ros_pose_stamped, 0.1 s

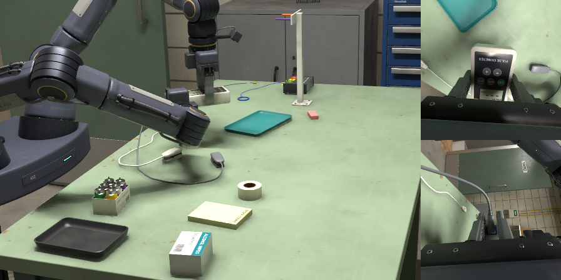R 441 157 945, -65 76 0, -1 0 100, 20. L 511 215 948, 0 0 -100, 65 -76 0, 65. Camera 1268 -1308 1417, -42 85 -33, 90 43 -5
right_pose: {position: {x: 0.4407, y: 0.1567, z: 0.9453}, orientation: {x: 0.246, y: -0.664, z: -0.663, w: 0.242}}
right_gripper: {position: 0.0200}
left_pose: {position: {x: 0.5114, y: 0.2152, z: 0.9484}, orientation: {x: -0.939, y: -0.343, z: 0.001, w: 0.000}}
left_gripper: {position: 0.0646}

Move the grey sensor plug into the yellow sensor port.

right_pose: {position: {x: 0.4408, y: 0.1565, z: 0.9453}, orientation: {x: 0.246, y: -0.664, z: -0.663, w: 0.242}}
right_gripper: {position: 0.0000}
left_pose: {position: {x: 0.5113, y: 0.2151, z: 0.9493}, orientation: {x: -0.939, y: -0.343, z: 0.002, w: 0.000}}
left_gripper: {position: 0.0547}
